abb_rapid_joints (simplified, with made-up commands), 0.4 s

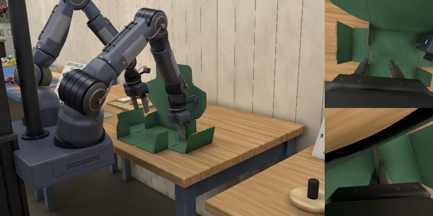R joints -17 62 -12 88 -23 30 46, 537 -105 16, 11 -2 -99, -27 -96 -1, 3. L joints -41 44 -26 110 -16 24 37, 461 75 123, 24 1 -97, 5 -100 0, 61. Torso joints 539. Base. Camera -398 -1141 531, 60 75 -27, 77 -63 -4
T_ROB_R: MoveAbsJ [-17.3,61.6,-12.2,88.2,-23.2,30.4,46.1], v10, fine, tool0;
T_ROB_R: g_MoveTo 2.6;
T_ROB_L: MoveAbsJ [-40.9,43.7,-26.0,110.4,-15.6,24.2,36.5], v10, fine, tool0;
T_ROB_L: g_MoveTo 61.0;
Set_torso [539.0];
Set_base [0.0,0.0,0.0];

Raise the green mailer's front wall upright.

T_ROB_R: MoveAbsJ [-17.3,62.7,-12.5,88.1,-23.3,29.4,46.5], v20, fine, tool0;
T_ROB_R: g_MoveTo 3.7;
T_ROB_L: MoveAbsJ [-58.1,44.3,-45.3,135.8,-19.9,-8.7,45.8], v300, fine, tool0;
T_ROB_L: g_MoveTo 51.0;
Set_torso [538.1];
Set_base [0.1,0.1,0.0];
